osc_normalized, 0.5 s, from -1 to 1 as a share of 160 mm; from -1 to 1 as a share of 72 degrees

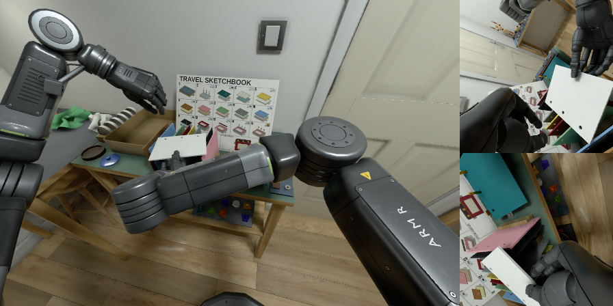R 482 186 946, 95 31 2, 6 -13 -99, 2, tips 16 38 125, 22 55 126, 4 53 126, -12 50 120, -27 50 109. L 582 257 1040, 42 -6 -91, 14 99 0, 1, tips 15 -35 125, 16 -58 126, 7 -44 74, -10 -41 66, -22 -39 60. Base. Head 4 33. Camera 172 9 1259, 73 6 -68, 7 -100 -1

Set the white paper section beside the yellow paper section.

[0.000, 0.000, 0.000, 0.000, 0.000, 0.000, 0.71, -0.007, -0.035, 0.001, -0.006, 0.039, 0.001, 0.001, 0.044, 0.001, 0.000, 0.060, 0.006, 0.000, 0.067, 0.000, 0.000, 0.000, 0.000, 0.000, 0.000, 0.000, 0.98, 0.000, 0.000, 0.000, 0.000, 0.000, 0.000, 0.000, 0.000, 0.000, 0.000, 0.000, 0.000, 0.000, 0.000, 0.000, 0.000, 0.000, 0.000, 0.000, 0.000]
